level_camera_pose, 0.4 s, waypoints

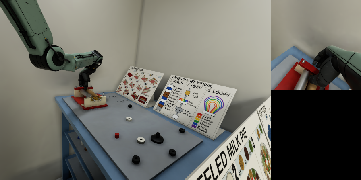R -350 269 969, -3 100 1, -64 -3 77, 38, tips 20 26 148, 31 83 150, 8 83 150, -13 49 78. Base. Camera 370, 3 25 97, 99 -13 0
R412567492497600501436497577038t500500500i500500500m500500500r500500500 B500500500

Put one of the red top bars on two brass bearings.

R413562492497600501437497578035t500503501i500499500m500499500r500500501
